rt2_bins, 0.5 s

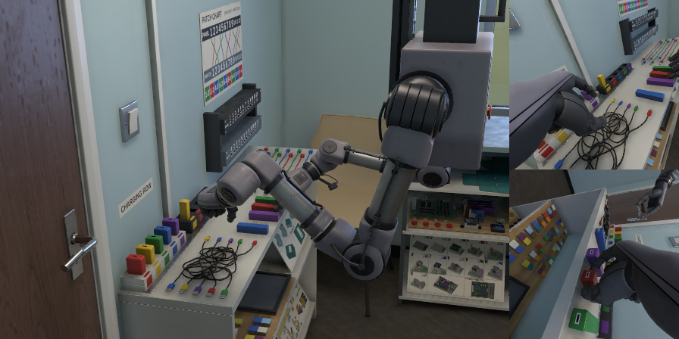R 497 -268 22, 71 2 -71, 6 99 9, 9, tips 21 32 125, 23 79 125, 5 34 76, -11 32 67, -26 33 61. L 499 124 154, 7 -40 -91, -86 44 -26, 15, tips 21 -35 124, 25 -95 126, 5 -35 76, -11 -33 67, -26 -32 61. Base. Camera -91 1417 785, 34 -88 -34, -93 -36 -3

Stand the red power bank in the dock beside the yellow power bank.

0 128 128 128 128 128 128 255 129 145 124 126 107 127 128 128 128 128 128 128 128 128 128 128 128 128 128 128 128 215 128 128 128 128 128 128 128 128 128 128 128 128 128 128 128 128 128 128
